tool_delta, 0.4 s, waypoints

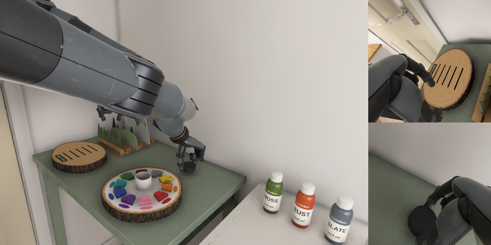R 35 422 752, 0 100 0, 84 0 55, 31, tips 16 11 124, 26 74 125, 6 44 72, -13 40 64. L -269 278 839, 0 100 0, 97 0 23, 24, tips 16 -19 123, 26 -74 125, 6 -44 75, -13 -40 66. Camera 453, 1 33 95, 100 -3 0

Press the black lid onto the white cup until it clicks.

R488446426499501500485t502520498i499481496m500500495r500500495 L499500500500500500501t500500500i500501500m500500500r500500500
